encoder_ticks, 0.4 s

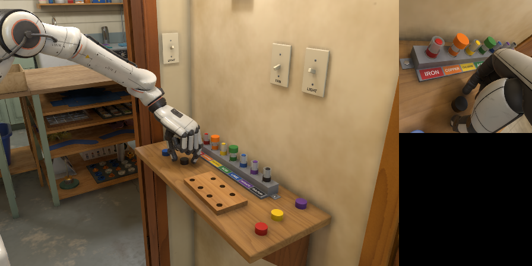R joints -15 42 80 -62 64 79, 765 64 24, -1 -1 -100, 56 -83 0, 29, tips 21 31 177, 21 102 178, 9 61 105, -14 57 94, -30 56 84. Torso joints 483. Camera 161 -786 528, 58 73 -37, 78 -62 -1
1878,2526,2957,1342,2774,2951,29,21,31,177,21,102,178,9,61,105,-14,57,94,-30,56,84,483

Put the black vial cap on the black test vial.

1878,2526,2959,1341,2773,2953,23,21,37,177,21,97,178,9,62,106,-14,57,94,-30,56,84,483
